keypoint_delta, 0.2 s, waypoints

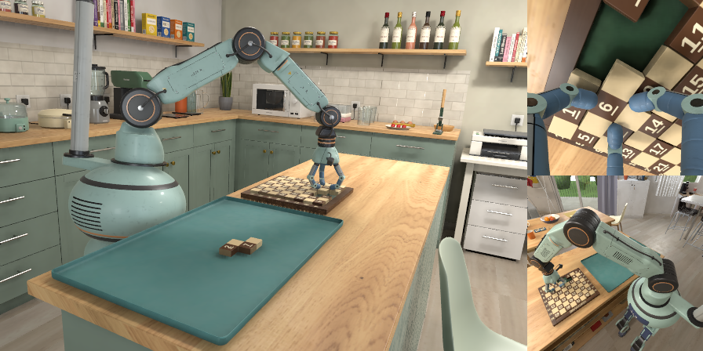R 229 365 1349, 3 100 1, -88 2 48, 38, tips 0 -29 134, 21 13 133, -23 13 133. Base. Camera 1245, 1 24 97, 100 -5 0

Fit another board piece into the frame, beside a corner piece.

R500500500504500498496500502t500497500i502501500m498501500 B500500500
